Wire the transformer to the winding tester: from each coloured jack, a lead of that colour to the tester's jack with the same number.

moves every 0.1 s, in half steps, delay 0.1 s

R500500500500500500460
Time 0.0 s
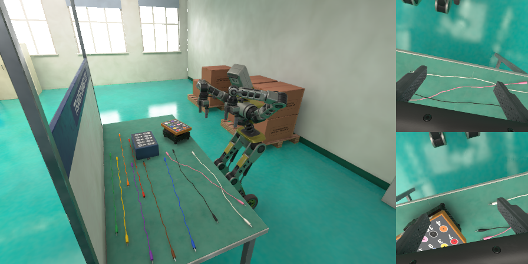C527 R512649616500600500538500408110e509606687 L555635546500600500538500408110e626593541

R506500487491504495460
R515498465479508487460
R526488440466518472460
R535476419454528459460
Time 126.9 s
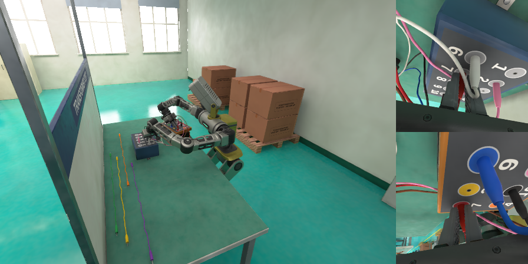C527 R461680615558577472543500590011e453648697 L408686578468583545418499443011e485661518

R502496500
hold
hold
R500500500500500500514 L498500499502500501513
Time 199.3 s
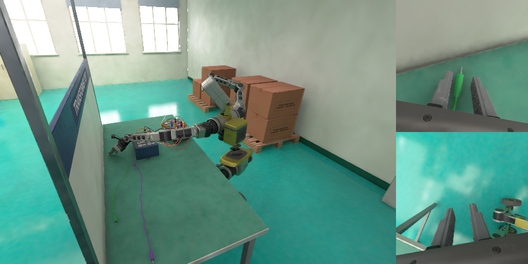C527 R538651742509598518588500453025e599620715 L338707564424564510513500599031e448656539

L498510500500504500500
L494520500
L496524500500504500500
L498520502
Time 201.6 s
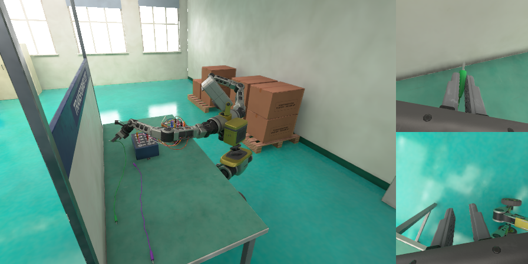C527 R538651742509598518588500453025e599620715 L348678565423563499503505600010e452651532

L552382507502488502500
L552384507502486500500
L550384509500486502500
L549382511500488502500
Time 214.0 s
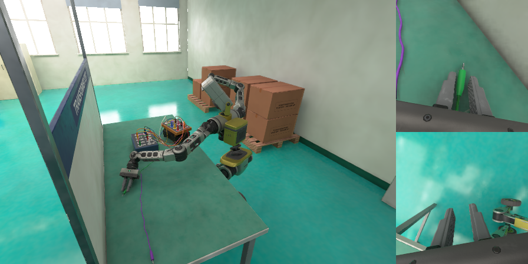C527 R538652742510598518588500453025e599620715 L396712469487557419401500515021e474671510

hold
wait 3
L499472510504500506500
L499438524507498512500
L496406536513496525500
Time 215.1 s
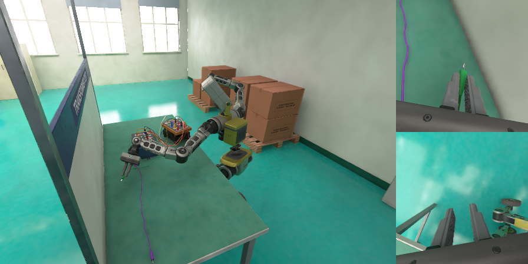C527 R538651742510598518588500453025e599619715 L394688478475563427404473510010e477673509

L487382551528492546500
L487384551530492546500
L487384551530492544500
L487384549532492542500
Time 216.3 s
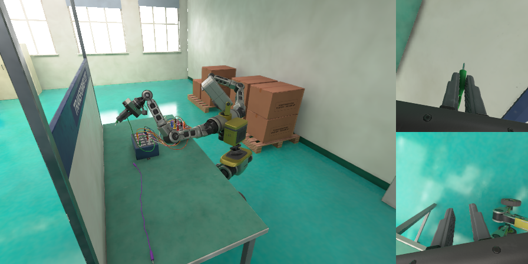C527 R538651742510598518588500453025e599619715 L387613511426556463465420451010e461646522

L489384551540498536500e496430538
L487384551540498534500
L489384553542498532500
L492388566545502528500
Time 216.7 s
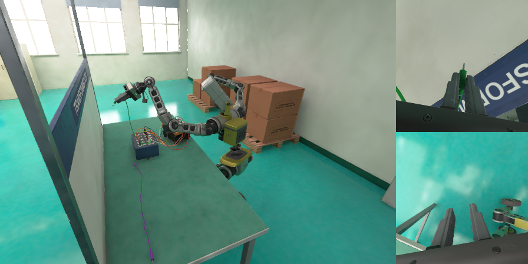C527 R538651742510598518588500453025e599620715 L384588521413544477486433427010e460630530

L498394582545506522500
L505410598545510512500
L512430613544514504500
L519458623538518494500
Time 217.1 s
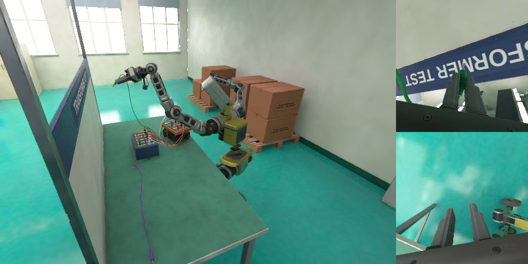C527 R538651742510598518588500453025e599619715 L384566538407535493491459409010e463613545

L525482626531522486500
L530506622523524479500
L532522616519526477500
L530530612517528477500
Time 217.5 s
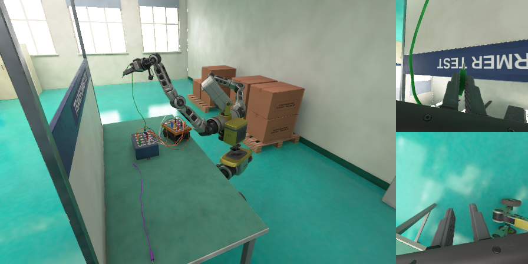C527 R538652742510598518588500453025e599619715 L388560562410540513477481404010e469603558

L532534612515530479500e485510517
L534534612515530479500e479518513
L532536610517530479500e471524514
L532536610519530481500e467530516
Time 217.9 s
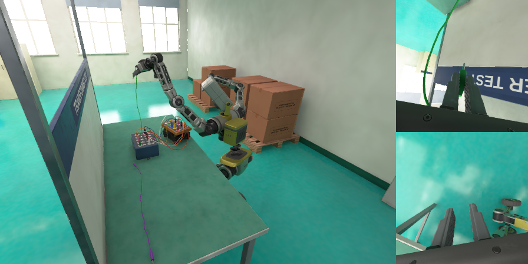C527 R538652742510598518588500453025e599620715 L396567589424552539454500411010e465605562

L532538612519530483500
L536542614519528481500
L540550612519522477500
L544568605516510471500
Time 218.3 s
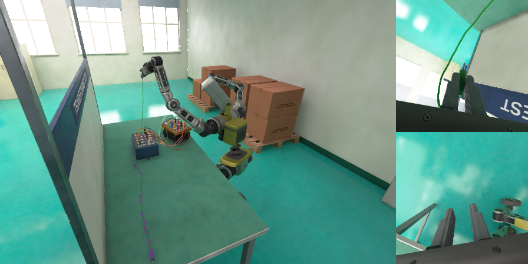C527 R538652742510598518588500453025e599620715 L403575613442554561438519424010e458612567

L547582593508500466500
L546588573498486464500e475540519
L543586550492476462500e485524511
L538582530488470465500e494510502
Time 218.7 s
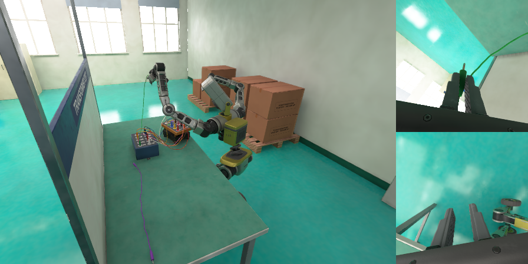C527 R538651742510598518588500453025e599620715 L411589632455560566442536427010e451623572

L531576518484468471500e500500496
L529570512481466475500e504492496
L528566507481464479500e506488498
L526564503483462483500e508486498
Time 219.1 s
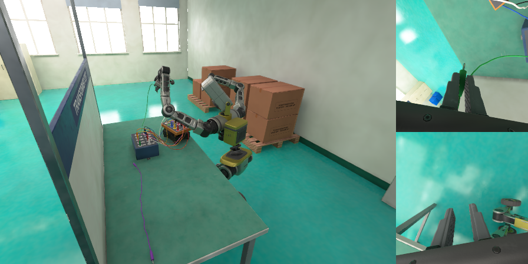C527 R538651742510598518588500453025e599619715 L419606638458576549469539413010e450624572

L526562501483460485500e510484503
L526562501483460487500e512482507
L526564503483460489500e511480511
L526564503482458491500e513478515
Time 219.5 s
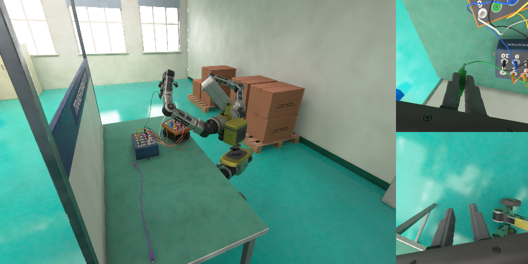C527 R538652742510598518588500453025e599620715 L426622639457587523504527404010e452621572

L526564503480458495500e517476521
L526564503480458497500e519476525
L526562503482460499500e518476529
L526562503484460503500e522476533
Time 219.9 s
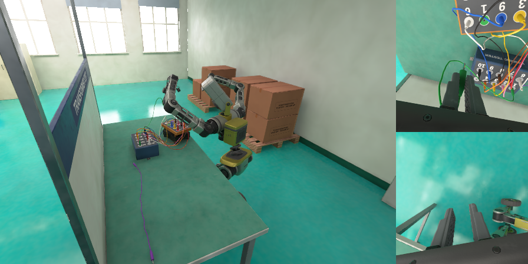C527 R538652742510598518588500453025e599620715 L431636639458591496535512407010e455616576

L528564503482460505500e524478539
L526566503482458507500e527480548
L524572503481460509500e529482552
L520588501485470509500e518496545
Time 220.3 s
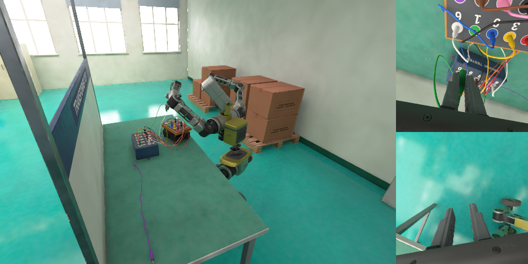C527 R538652742510598518588500453025e599619715 L437649640460587471561502421010e460611584

L514592501492480508500e500512534
L506562500496490504500
L502522500
hold
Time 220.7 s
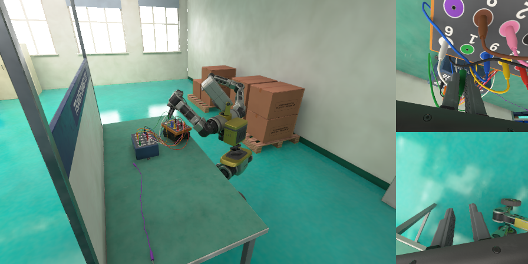C527 R538652742510598518588500453025e599619715 L440666640461582458573500432010e462612592

hold
hold
L500520500
L500538500
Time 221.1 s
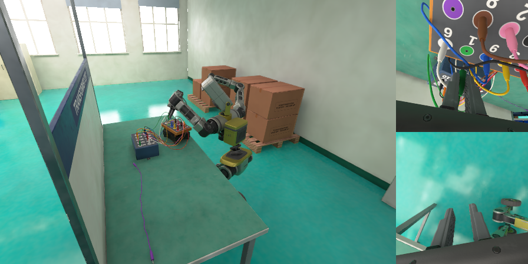C527 R538652742510598518588500453025e599620715 L440666640461582458573500432010e462612592

L500532500
hold
hold
hold
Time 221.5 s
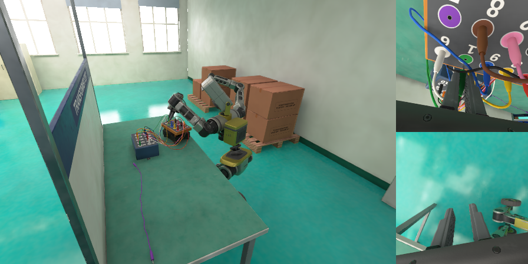C527 R538652742510598518588500453025e599620715 L440672640461582458573500432010e460614592

hold
hold
hold
L500506500
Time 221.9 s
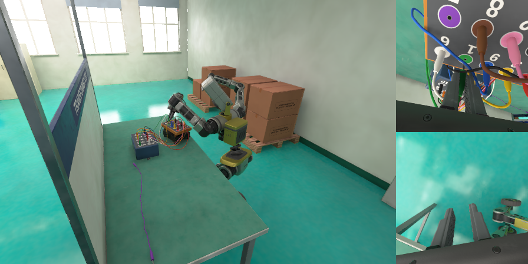C527 R538652742510598518588500453025e599620715 L440672640461582458573500432010e460614592

L500512498
L500514498
L500512498
L500510500
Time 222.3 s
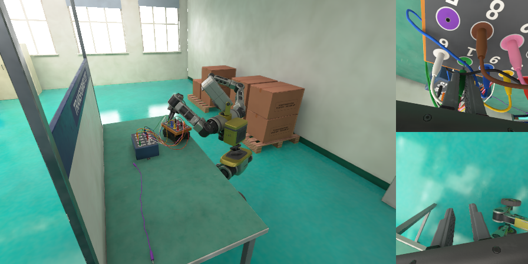C527 R538652742510598518588500453025e599620715 L440673640461582458573500432010e460615592

L500510500
L500512500
L500512500500500498500
L500510500
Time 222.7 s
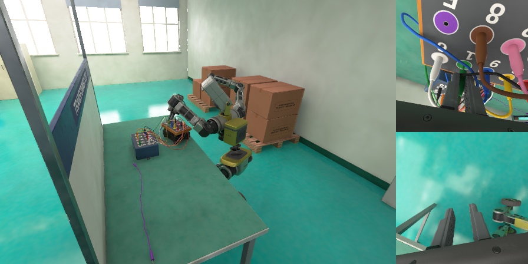C527 R538651742510598518588500453025e599619715 L440676640461582458573500432010e459615593

hold
hold
hold
hold
L502512500502500498500
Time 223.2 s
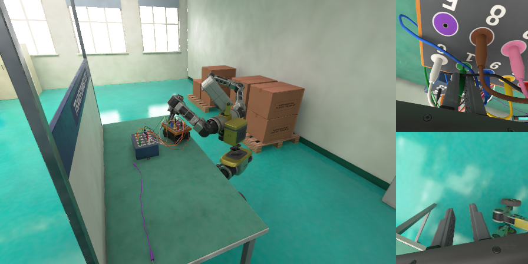C527 R538652742510598518588500453025e599620715 L440676640461582458573500432010e459616593

L502518500
L502526502502500496500
L502532502504500494500
L504534504
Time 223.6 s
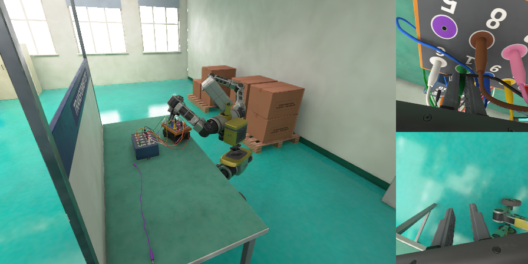C527 R538651741510598518588500453025e599619715 L440678640461582458574501432010e459616593

L504530504
hold
hold
hold
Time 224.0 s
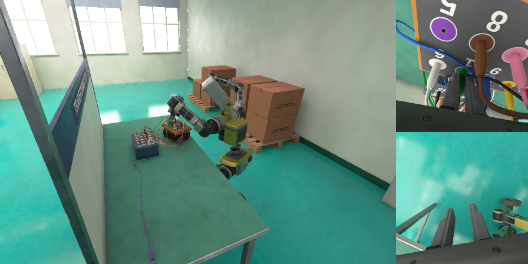C527 R538651741510598519588500453025e599619715 L440679640460582459574501432010e458617593

hold
L502518502502502494500
L500508500500502496500e502496498
L500502500
L500498500498500498500
L500496500
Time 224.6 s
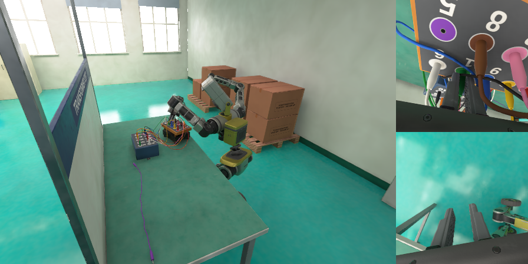C527 R538652742510598518588500453025e599620715 L440679640461582459573501432010e459616593

hold
L500496500500500500500
hold
L500496500500500500514
L500498500
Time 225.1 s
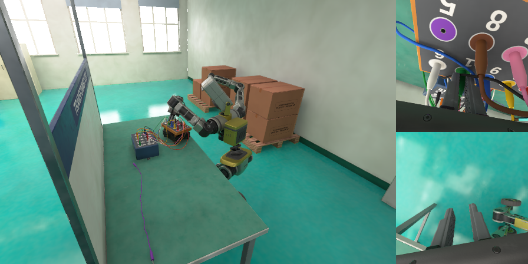C527 R538651742510598518588500453025e599619715 L440679640462582458573500432010e459616593

L500498502
hold
L500498502
L502472502
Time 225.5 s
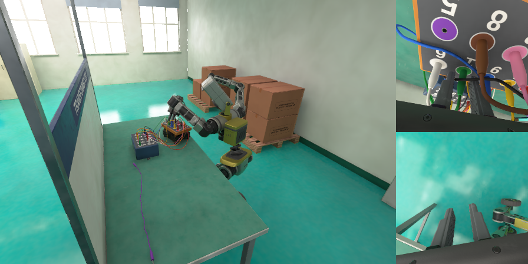C527 R538651742510598518588500453025e599619715 L440678640462582458573500432024e459616593

L500442500
L489416485506496502500
L472406464512494505500e511466447
L451416441518490507500
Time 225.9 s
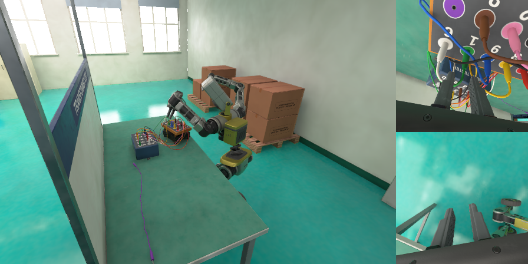C527 R538652742510598518588500453025e599619715 L439667639461583459574501433024e461613590

L436436424524488509500
L432456416532488506500
L436468416538488504500
L444478421540490500500e492532381
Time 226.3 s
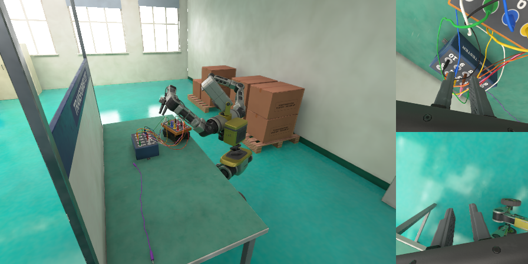C527 R538652742510598518588500453025e599620715 L425652622460588474579519442024e459610569

L450486427540492498500e498540390
L454490431538492498500e493558401
L455494434538492496500e491572413
L457496434538492496500e494576424
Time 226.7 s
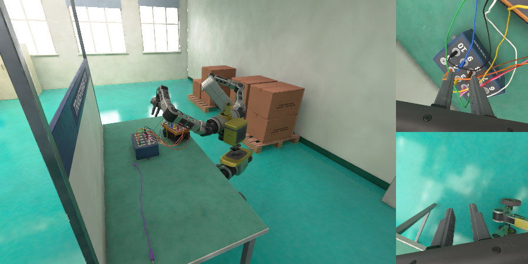C527 R538651742510598518588500453025e599620715 L415649607462593499583533455024e458620545

L457494436538494494500e498578434
L457496436538492494500
L457498434538492492500
L455498434540492492500
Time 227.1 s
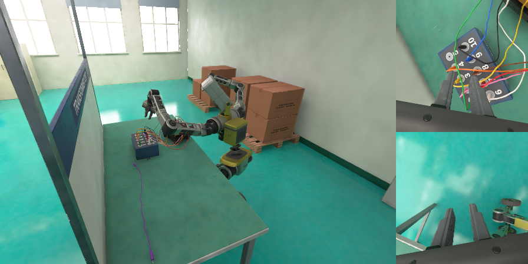C527 R538651742510598518588500453025e599619715 L405648593466591524587540470024e457636531

L454500431540490492500
L450506427538488492500
L448510425538486492500
L442518421539482490500
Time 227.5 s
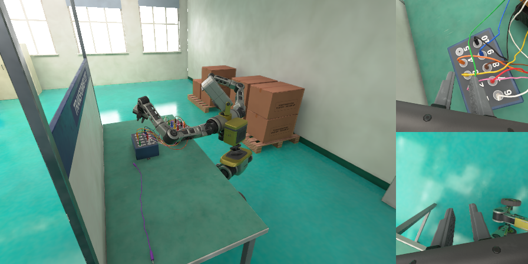C527 R538652742510598518588500453025e599620715 L397648580468584545590541487024e460648523

L436524416539478490500
L430536414537472490500
L426548416532466492500
L428562420526460493500
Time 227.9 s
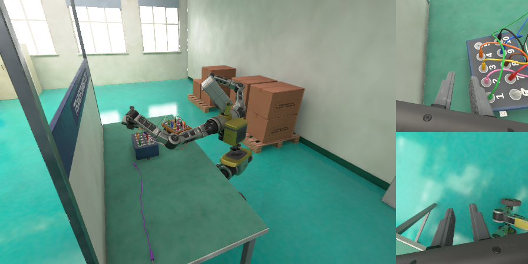C527 R538652742510598518588500453025e599620715 L381655560464569563593533517024e462655519

L438576423522456493500
L462586424520456493500
L490592425521460491500e540576472
L526592433521468491500e556594469
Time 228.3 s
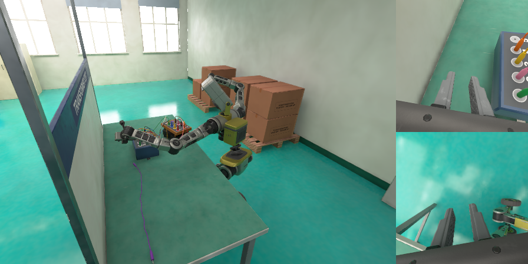C527 R538652742510598518588500453025e599620715 L371672543448560560584522549024e465662516

L555590445519476491500
L579582452513482489500
L590574461511486489500
L590568465511490491500
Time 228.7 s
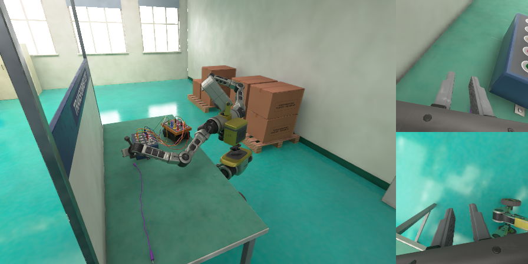C527 R538651742510598518588500453025e599620715 L383690531442557558575509565024e480682509

L584562468509492490500
L563546477506496492500e558540499
L543532484504498494500e538528504
L522516493
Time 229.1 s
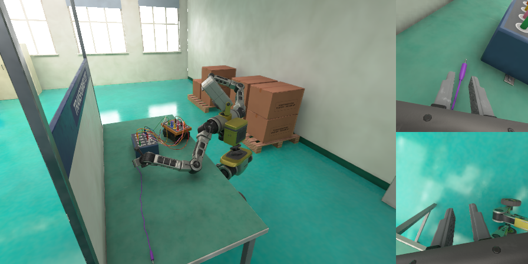C527 R538652742510598518588500453025e599620715 L398701526442557558572502570024e497694507

L508506498
L500500500500500500500
hold
hold
Le507484488
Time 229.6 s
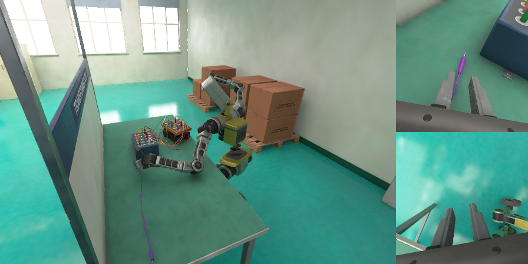C527 R538651742510598518588500453025e599620715 L401703525442557558571500570024e499695508

Le515466479
Le517456475
Le515456477
L500502500e513456479
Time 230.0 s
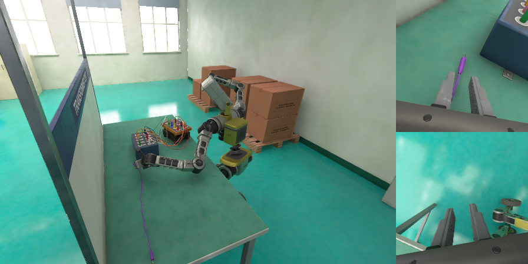C527 R538651742510598518588500453025e599619715 L401703525442557558571500570024e501690504

Le511454481
Le509452482
Le507456486
hold
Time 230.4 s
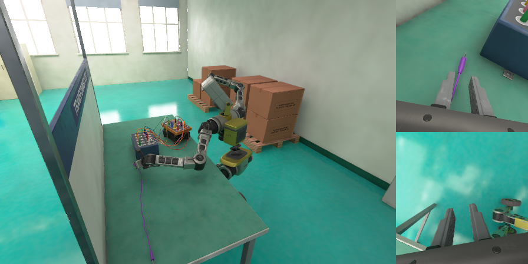C527 R538652742510598518588500453025e599620715 L401703525442557558571500570024e504680500

hold
L498500502500500500497
L491504510500502500497
L481508521500506500500
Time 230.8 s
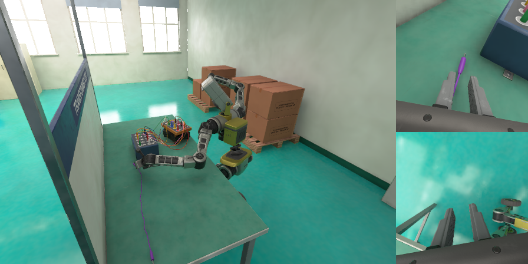C527 R538651742510598518588500453025e599619715 L401703525442557558571500570022e504677499

L468512534500508498500
L462514540500510498500
L462520538500510500500
L470524530500508502500
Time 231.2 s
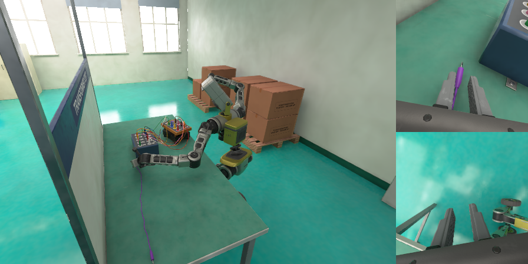C527 R538652742510598518588500453025e599619715 L394706532447558562576500565021e496676501

L483524519500506500500
L494524508500502500500
L500520500
L502516498
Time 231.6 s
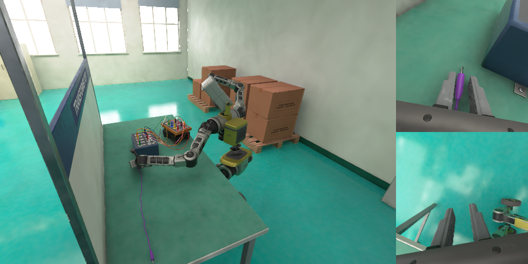C527 R538652742510598518588500453025e599619715 L390711536449557564578500563021e491676502

hold
hold
hold
L500504500500500500479
hold
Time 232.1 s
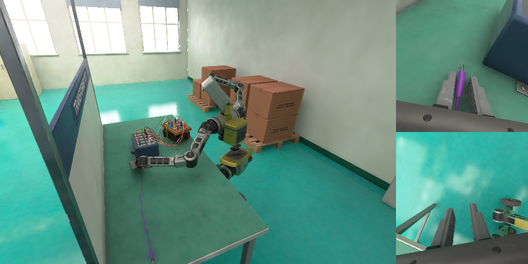C527 R538652742510598518588500453025e599619715 L391712536448557564578500563021e491677503

L498504498
hold
hold
hold
L498474498496500500500
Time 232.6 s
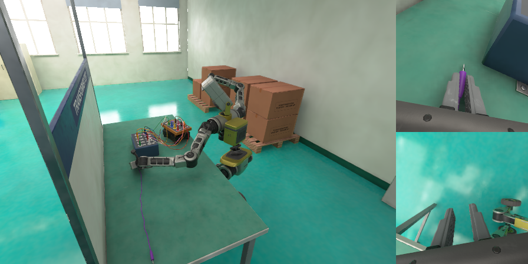C527 R538652742510598518588500453025e599620715 L391712536449557564578500563010e491677503

L494442500490502501500
L485418513476510503500
L475410525464516504500
L466414532460520504500
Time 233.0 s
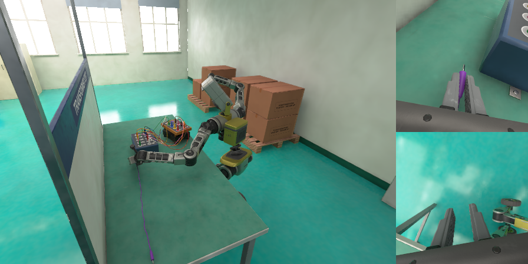C527 R538651742510598518588500453025e599620715 L390704535449560562579504561010e489672502

L464422532460520504500
L462428532458520502500
L464428532458522502500
L466430536460524502500
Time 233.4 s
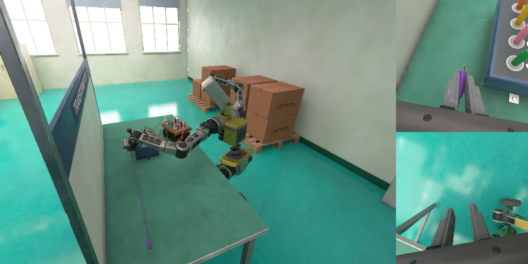C527 R538651742510598518588500453025e599619715 L382684543456577546587524543010e475662508

L468432538460526500500
L472434545460526500500
L477438551458526502500
L481444557458526502500
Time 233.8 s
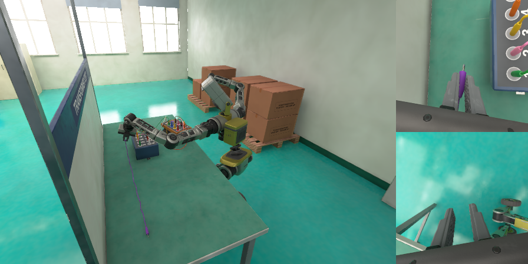C527 R538651742510598518588500453025e599619715 L375670551464588529593533517010e458655523

L485448563460526502500e462450578
L492456572460526502500
L498460578460528504500
L503470586458528504500
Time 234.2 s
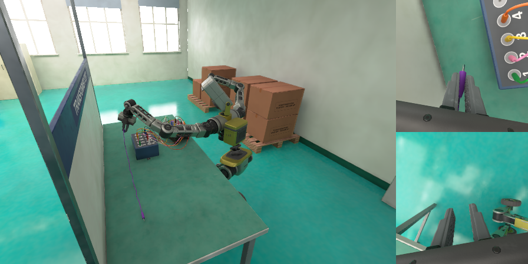C527 R538652742510598518588500453025e599620715 L372659564466594508593535488010e449645540

L507476589460526504500
L511482591460526504500
L513488591460526502500
L513496589458524500500
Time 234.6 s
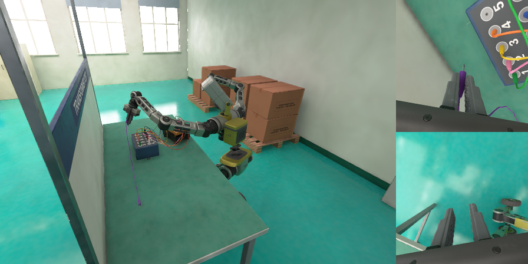C527 R538651742510598518588500453025e599620715 L374653583463592487587529460010e446639556

L516508581458524498500
L517540561460524494500e497504550
L518574539464520490500e493522524
L513596519476514491500e490538497
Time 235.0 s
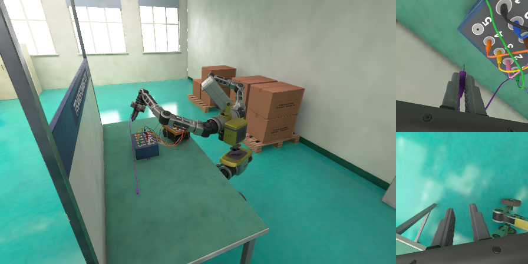C527 R538652742510598518588500453025e599620715 L377656600460585466578512438010e445637571

L508600508488508493500
L504582500
L502556500
L500528500500500500500
